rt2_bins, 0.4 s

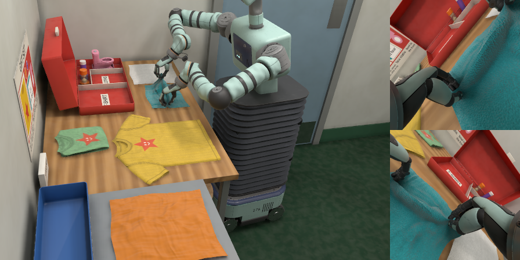R 462 -186 849, 0 0 -100, 100 -9 0, 0, tips 13 37 102, 19 46 105, 3 47 104. L 480 -17 792, 0 0 -100, -98 18 0, 8, tips 14 -34 102, 18 -52 104, 3 -57 104. Base. Camera 985 1469 1671, -34 -77 -55, -93 36 7

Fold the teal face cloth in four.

0 128 128 128 128 128 128 255 128 128 128 128 128 128 128 128 128 128 128 128 128 128 128 255 128 124 128 127 131 128 128 132 128 128 128 128
